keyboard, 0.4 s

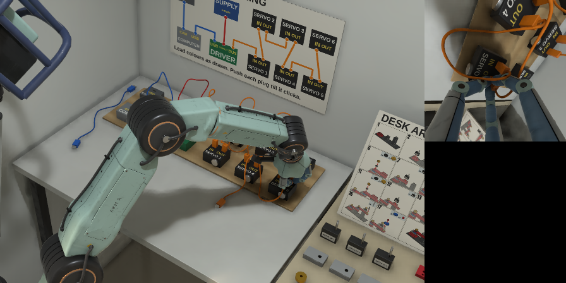R 276 1089 1174, 18 90 40, 53 -44 73, 11, tips 0 -15 147, 11 -4 143, -12 -4 143. Base. Camera 1152, 3 64 77, 100 -5 0

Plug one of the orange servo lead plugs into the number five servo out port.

> f5 z11
